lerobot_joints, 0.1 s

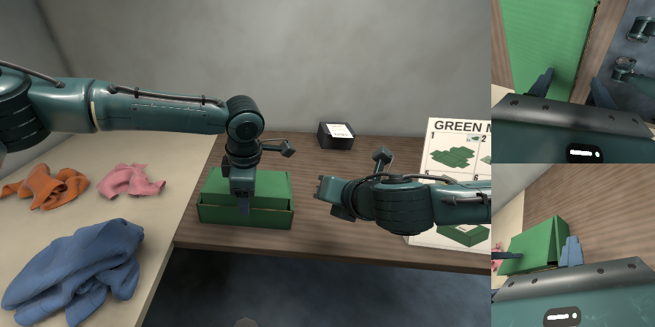R joints 112 56 -124 137 30 -61 115, 471 -180 119, 78 13 -61, -8 -95 -31, 0. L joints 107 14 -105 94 98 -75 -18, 466 0 107, 15 -3 -99, -98 9 -15, 70. Torso joints 310. Base. Head 0 36. Camera 117 0 454, 81 0 -59, 0 -100 0
{"right_j1.pos": 111.8, "right_j2.pos": 56.4, "right_j3.pos": -123.5, "right_j4.pos": 136.7, "right_j5.pos": 30.4, "right_j6.pos": -61.4, "right_j7.pos": 115.3, "right_grip.pos": 0, "left_j1.pos": 106.6, "left_j2.pos": 14.3, "left_j3.pos": -105.1, "left_j4.pos": 93.7, "left_j5.pos": 97.6, "left_j6.pos": -75.0, "left_j7.pos": -17.9, "left_grip.pos": 64, "t1.pos": 310.0, "forward.pos": 0.0, "left.pos": 0.0, "turn_left.pos": 0.0, "pan.pos": 0.1, "tilt.pos": 35.9}

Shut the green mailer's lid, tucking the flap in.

{"right_j1.pos": 112.5, "right_j2.pos": 58.2, "right_j3.pos": -123.8, "right_j4.pos": 137.0, "right_j5.pos": 30.9, "right_j6.pos": -60.6, "right_j7.pos": 113.8, "right_grip.pos": 0, "left_j1.pos": 105.0, "left_j2.pos": 12.8, "left_j3.pos": -105.5, "left_j4.pos": 89.2, "left_j5.pos": 102.8, "left_j6.pos": -77.2, "left_j7.pos": -21.9, "left_grip.pos": 63, "t1.pos": 309.8, "forward.pos": 0.0, "left.pos": -0.2, "turn_left.pos": 0.0, "pan.pos": 0.1, "tilt.pos": 35.9}
